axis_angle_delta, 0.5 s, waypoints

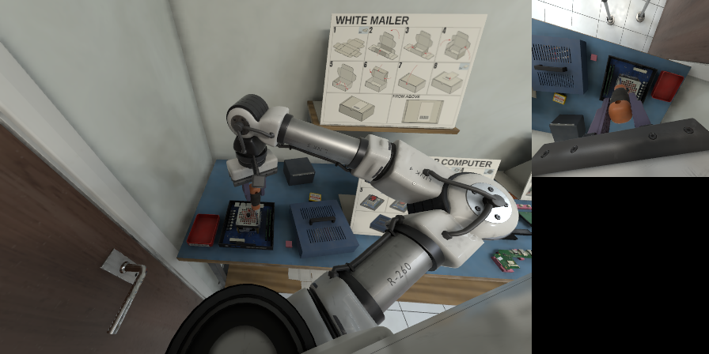R 559 -82 243, 0 -1 -100, -15 99 -1, 31. Base. Head -16 45. Camera 247 -23 621, 68 -20 -71, -28 -96 0

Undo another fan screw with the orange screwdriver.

position: 0.1 -0.2 -0.6; rotation: 0.00 0.00 1.00 19.0; gripper: 2.1
head: 0.1 0.0
